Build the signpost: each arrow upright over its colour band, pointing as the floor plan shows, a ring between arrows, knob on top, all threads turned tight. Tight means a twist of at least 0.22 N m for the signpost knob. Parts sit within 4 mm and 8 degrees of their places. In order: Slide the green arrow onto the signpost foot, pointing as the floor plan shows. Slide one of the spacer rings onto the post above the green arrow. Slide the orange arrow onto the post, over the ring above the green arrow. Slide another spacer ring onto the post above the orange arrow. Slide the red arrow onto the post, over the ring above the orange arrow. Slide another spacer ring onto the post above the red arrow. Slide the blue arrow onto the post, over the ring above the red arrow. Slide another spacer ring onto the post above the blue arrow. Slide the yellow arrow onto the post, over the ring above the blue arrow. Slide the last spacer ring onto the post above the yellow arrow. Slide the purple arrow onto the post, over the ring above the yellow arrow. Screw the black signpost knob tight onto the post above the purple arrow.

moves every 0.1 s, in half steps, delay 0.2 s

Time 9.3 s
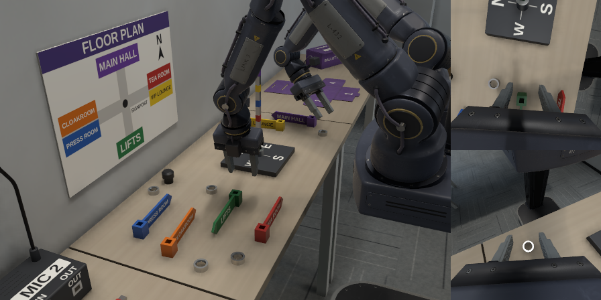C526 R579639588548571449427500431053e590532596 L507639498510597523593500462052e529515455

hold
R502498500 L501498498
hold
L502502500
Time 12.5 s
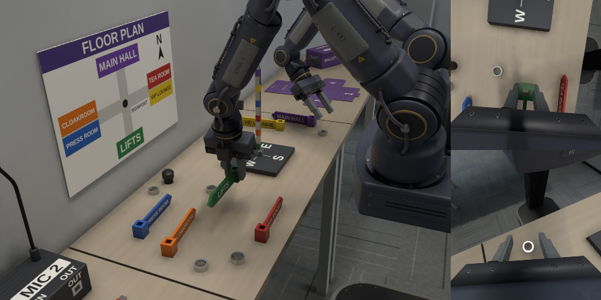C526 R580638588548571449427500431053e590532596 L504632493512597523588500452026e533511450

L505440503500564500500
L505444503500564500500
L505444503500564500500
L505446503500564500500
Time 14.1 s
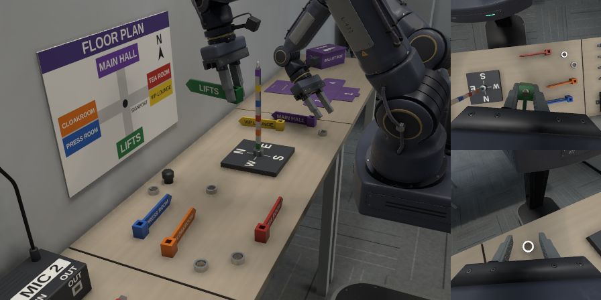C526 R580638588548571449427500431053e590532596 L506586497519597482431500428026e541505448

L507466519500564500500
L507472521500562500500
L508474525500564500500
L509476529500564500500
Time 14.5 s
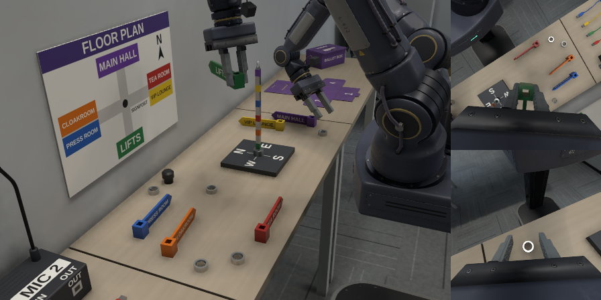C526 R580638588548571449427500431053e590532596 L507580502509597476406500466026e541505450

L509478529500564500500
L512482530500564500500
L513484534500564502500
L514488538500564502500
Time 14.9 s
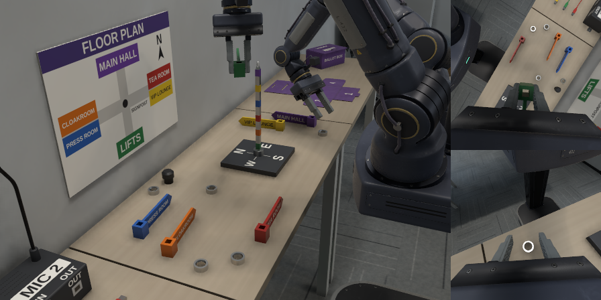C526 R580638588548571449427500431053e590532596 L509575508498597474401501511026e542505452

L512492540500564500500
L513496542500564500500
L513498542502562500500
L515500544502562500500
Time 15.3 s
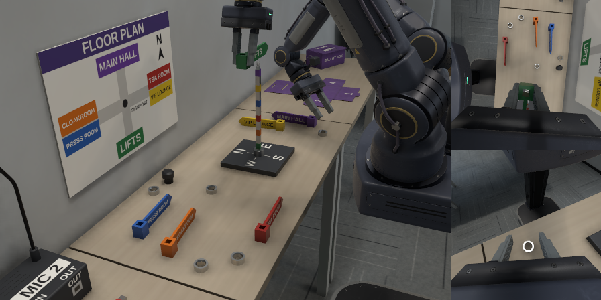C526 R580638588548571449427500431053e590532596 L511574517486596478416500555026e542505455

L518502549502564500500
L517504549500562500500
L517504551500564500500
L517504549500564500500e484514517
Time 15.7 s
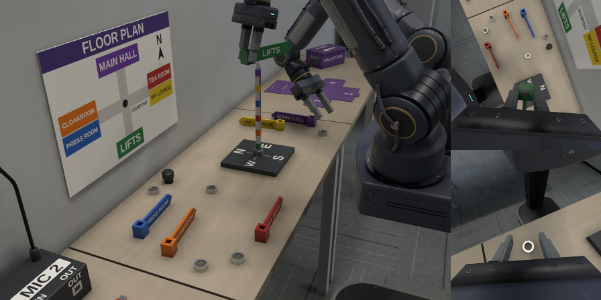C526 R580638588548571449427500431053e590532596 L514574527478597487449500586026e541506458

L519504551502564500500
L517504549502562500500
L517504549502562500500
L517504549500562502500
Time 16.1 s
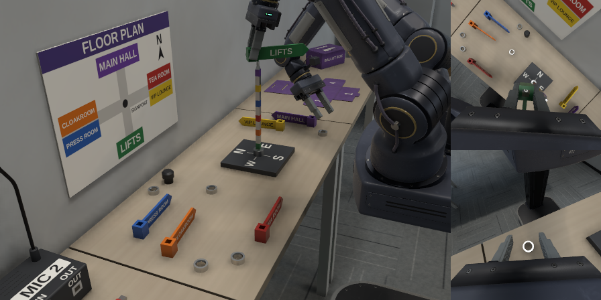C526 R580638588548571449427500431053e590532596 L518575538475597498493500600026e538509461

L518504547500560500500
L517504541502554500500
L512504530502540500500
L506500515500522500500
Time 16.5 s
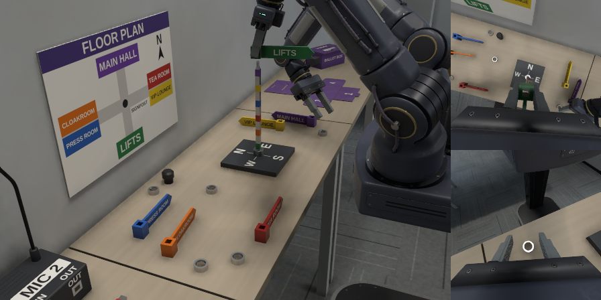C526 R580638589548571449427500431053e590532596 L521577548476597509535500594026e535512465

L503498503500508500500
hold
hold
L501498498
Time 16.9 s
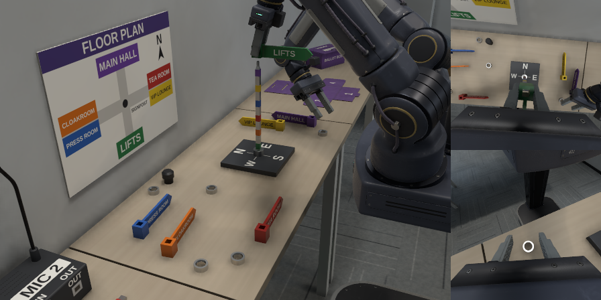C526 R580638589548571449427500431053e590532596 L522577550477597511544500590026e534513466

hold
L501508498500500500507
R500498498 L501526496
L501540496500498500500
L501546496
L501546498503500503500
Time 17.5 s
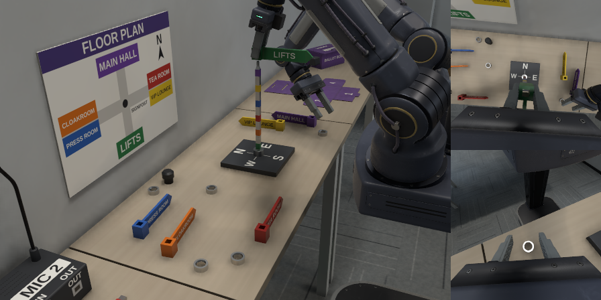C526 R579638589548571449427500431053e590532596 L522580550477597511544500590026e533513466

L501544498504500509500
L500540500512500522500
L496534501517500537500e519486501
L496532501522500548500e527482510
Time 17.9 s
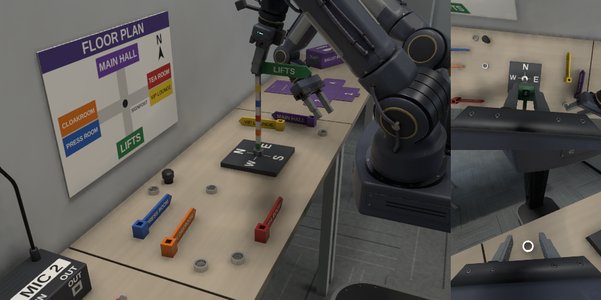C526 R579638588548571449427500431053e590532596 L522590550472595513543500590026e534514467

L496536499525498551500e532486527
L500550500523500544500e521498544
L502574500515500527500e500522558
L503598497e484542566
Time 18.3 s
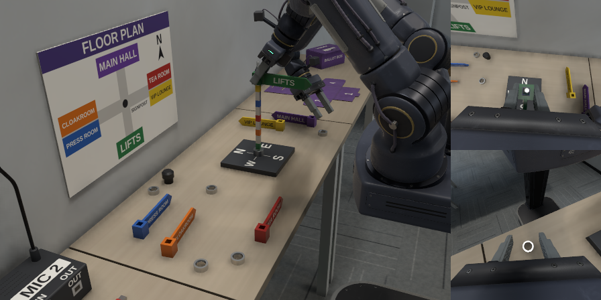C526 R579638589548571449427500431053e590532596 L520597551443577527543500590026e539511471

L503604497501500504500e477554566
L505604497e475562564
L505608497
R501508498 L505602497
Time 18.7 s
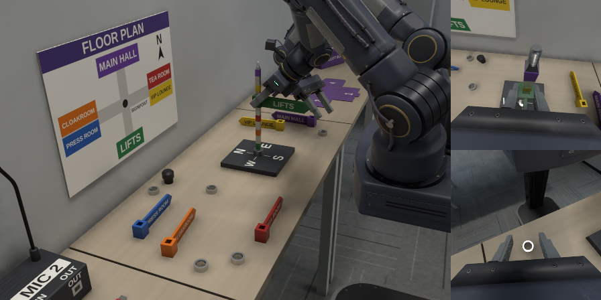C526 R579638589548571449427500431053e590532596 L520617551436570531544500590026e535521485

R501528498 L505594497
R503544497 L505578497
R501552498 L505556497
R501550498 L505534497
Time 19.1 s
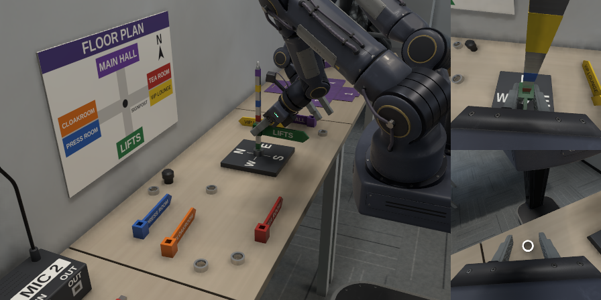C526 R579642588548571449427500431053e588536597 L520638551436570531544500590026e531535495

R501544498 L505520497
R501532498500500500460 L505512497500500498526
R501516498500500500460
R501504498502500500460 L505502497
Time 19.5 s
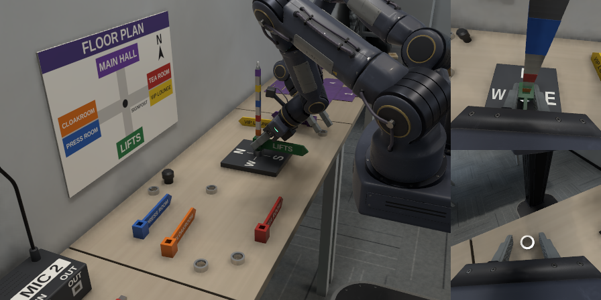C526 R579653588548571448427500431053e585543599 L520645551436570531544500590026e531539498

hold
R500498498500500500460
hold
hold
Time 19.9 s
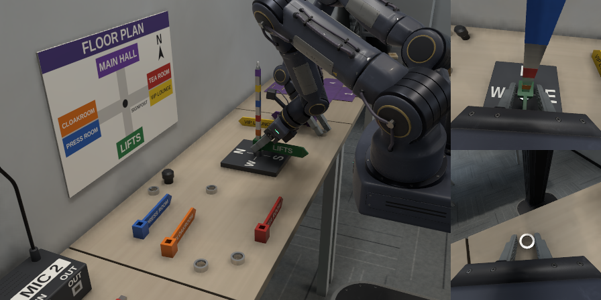C526 R580654588549571449427500431029e585544599 L521645551437571531544500590052e531539498

R501498498
hold
hold
L500498498
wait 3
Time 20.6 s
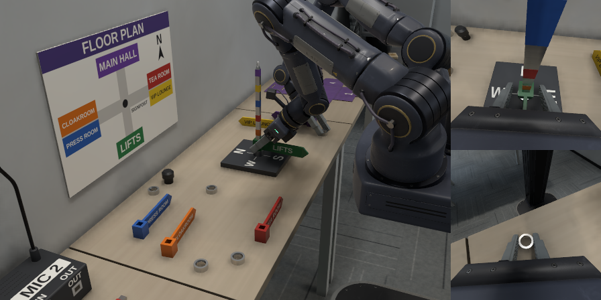C526 R580654588549571448427500431028e585544599 L521645551437571531544500590052e531539498

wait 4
R501470498 L519482487
R499438496500502500500 L539464476e510474491
R487408489502508500500 L556446459500496500500e517458485
R476392479500514500500 L554440443500488498500e519450477
R464388470500520500500 L514456422498474492500
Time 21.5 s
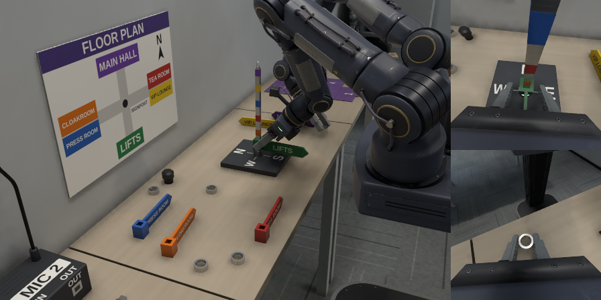C526 R579646588548571448426500432028e588535597 L526640548437571531544500590052e533533496

R456390464500526500500 L465480403497460488500
R450392463500528498500 L437494396497452486500
R449390461498530500500 L430498394496450484500
R451390463498530500500 L433498397498452484500e467484418
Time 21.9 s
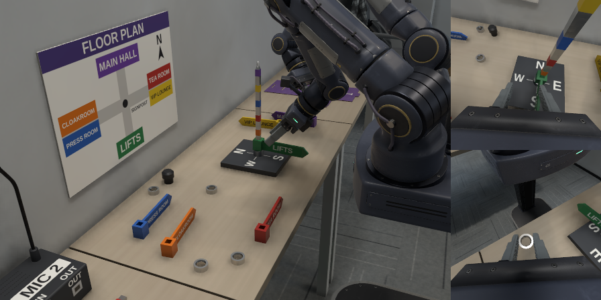C526 R570620581538571441415501447028e595521590 L524633528436576513519499598052e531526485

R451390461498530500500 L433498397499452486500e470486415
R447392460500528500500 L431498396500452485500e476486413
R444394458500530500500 L431498398502452485500e485486415
R439402455498530500500 L433498399503452487500e490488418
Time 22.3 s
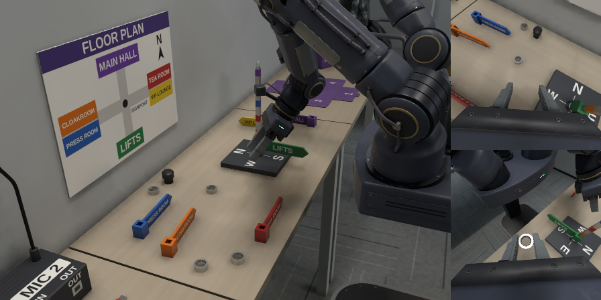C526 R560600575526571434407500464028e603511583 L511633510443582494489500599052e525522467

R434408453498532500500 L433498399505452486500e494492419
R422422443500532500500 L433498399507450486500e497494420
R414442437500534500500 L433500399507450488500e496498427
R406470431498532500500 L433502399507452488500
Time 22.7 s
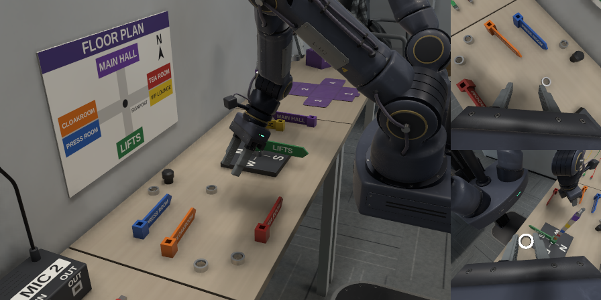C526 R547580566511571430401500485028e606506577 L497633489457588479456500590052e524520450

R407494435498530500500 L434504403510454489500
R422506445500524500500 L434508403510452491500
R445508460500516502500 L434512403510452491500
R472506480500508502500 L437518406512454491500
